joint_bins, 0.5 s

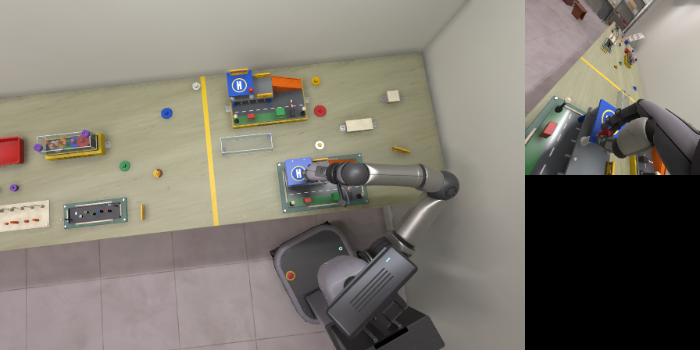R joints 135 57 78 119 -66 -65 17, 407 -58 159, 0 0 -100, 68 73 0, 8, tips 13 27 104, 21 46 106, 5 49 105, -8 36 47. Torso joints 551. Base. Camera 325 167 1319, 15 -7 -99, -46 -89 0

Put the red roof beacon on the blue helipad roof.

125 138 125 141 118 142 132 0 128 128 128 128 128 128 128 128 128 128 128 128 128 128 128 128
